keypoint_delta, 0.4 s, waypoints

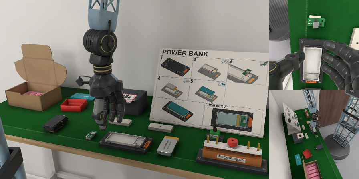R -120 456 875, 0 100 1, 37 0 93, 38, tips 0 -32 176, 30 29 178, 0 30 178, -30 30 178. Camera 540, -2 37 93, 100 5 0

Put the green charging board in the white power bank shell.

R497498503497501495501501504t500497501i500506501m500503501r500505502
